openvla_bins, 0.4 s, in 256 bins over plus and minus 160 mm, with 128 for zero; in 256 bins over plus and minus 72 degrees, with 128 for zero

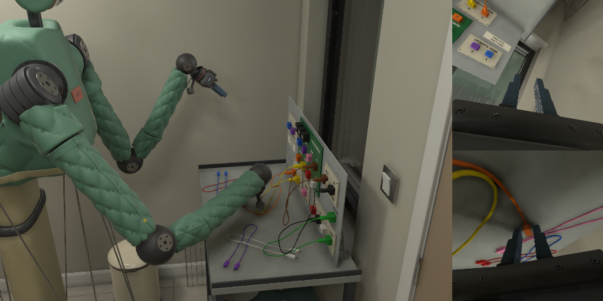R 63 209 1785, -29 57 77, -82 27 -51, 21. L -15 -247 1928, 72 54 43, -39 -20 90, 24. Base. Camera 983, -2 -90 -44

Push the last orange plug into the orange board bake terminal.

130 129 124 128 128 128 0 128 128 128 128 128 128 57 128 128 128
